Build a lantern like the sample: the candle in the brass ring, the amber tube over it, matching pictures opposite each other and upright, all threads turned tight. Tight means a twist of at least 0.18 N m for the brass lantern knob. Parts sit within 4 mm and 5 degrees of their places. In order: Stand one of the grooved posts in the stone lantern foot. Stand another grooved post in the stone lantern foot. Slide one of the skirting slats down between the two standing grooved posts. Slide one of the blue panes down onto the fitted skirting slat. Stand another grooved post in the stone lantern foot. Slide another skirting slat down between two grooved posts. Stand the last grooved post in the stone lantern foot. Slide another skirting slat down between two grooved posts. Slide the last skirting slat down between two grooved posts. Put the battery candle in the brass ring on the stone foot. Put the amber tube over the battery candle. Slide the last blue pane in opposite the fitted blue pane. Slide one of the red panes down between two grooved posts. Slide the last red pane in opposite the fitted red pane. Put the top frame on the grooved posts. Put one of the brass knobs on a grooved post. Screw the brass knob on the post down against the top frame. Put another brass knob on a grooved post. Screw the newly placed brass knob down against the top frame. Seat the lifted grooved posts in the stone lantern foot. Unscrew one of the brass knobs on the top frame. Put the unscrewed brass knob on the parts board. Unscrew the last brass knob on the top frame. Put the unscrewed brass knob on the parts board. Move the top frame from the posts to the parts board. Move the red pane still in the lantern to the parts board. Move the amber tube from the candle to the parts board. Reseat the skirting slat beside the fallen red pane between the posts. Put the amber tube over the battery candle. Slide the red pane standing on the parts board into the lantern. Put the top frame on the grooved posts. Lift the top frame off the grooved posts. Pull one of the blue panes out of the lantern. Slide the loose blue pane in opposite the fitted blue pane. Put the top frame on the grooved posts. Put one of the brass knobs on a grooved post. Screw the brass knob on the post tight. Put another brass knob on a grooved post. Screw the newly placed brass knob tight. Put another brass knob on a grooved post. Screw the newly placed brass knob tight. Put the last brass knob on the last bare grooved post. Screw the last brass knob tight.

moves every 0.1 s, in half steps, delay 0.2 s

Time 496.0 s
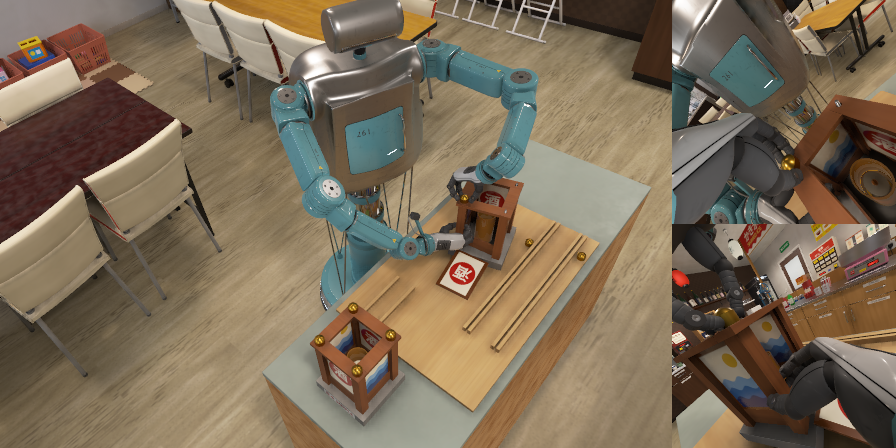C547 R568794511546534582587501451019t516530624i521562625m504564625e469737497 L569763512500600500568500427023t519472624i524434626m505433626e608707556

L500498500500608500500t498496500i500503500e453460471
L499500502500600500500i500504500
Rt504519494m500492497 L499500502500562500500t499500500i500501500m501500500
L500500500500512500500t500496499i500502499m500502499
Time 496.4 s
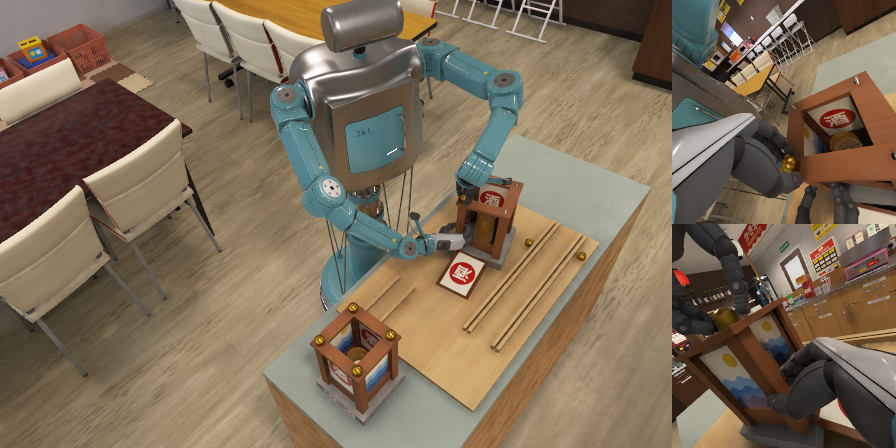C547 R568794511546534582587501451018t516530624i521562625m504564625e469737497 L569763512500600500495500400024t516473624i524434625m506433625e596701547

L500500500498454499500t500490497i499505499m500505498
L500500500498412499500t501487497i499506499m499506498e525512514
L502500501500392500500t501488497i499506499
L502500501502388501500i499505499m500507498e549508534
